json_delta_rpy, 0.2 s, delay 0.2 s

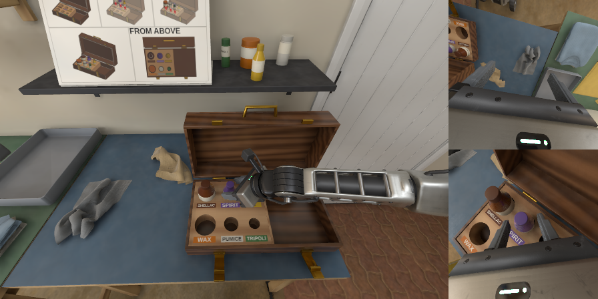R 418 -25 92, 40 54 -74, 80 -60 0, 56. L 291 385 382, 0 0 -100, -3 100 0, 110. Base. Head 0 45. Camera 121 0 559, 71 0 -71, 0 -100 0

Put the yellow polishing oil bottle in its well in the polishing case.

{"right": {"position": {"x": -2.5, "y": -8.1, "z": 31.2}, "rotation": {"roll": 0.0, "pitch": 0.0, "yaw": -1.9}}}
